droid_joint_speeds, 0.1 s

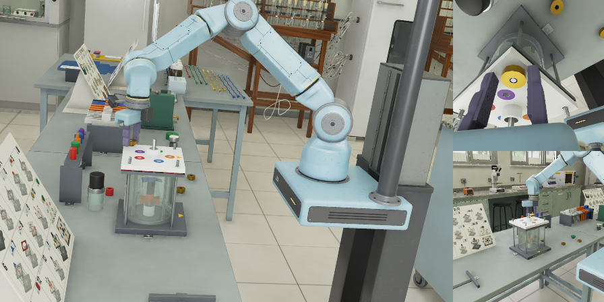R joints 19 46 34 88 -47 64 -141, 633 20 984, 0 0 -100, -53 -85 0, 38. Torso joints 566. Base. Camera 664 1474 1421, -19 -94 -29, -98 16 12

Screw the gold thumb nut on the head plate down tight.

[0.02, 0.03, 0.08, -0.02, -0.08, 0.03, -0.41, 0.47, 0.000, 0.000, 0.000, 0.00]
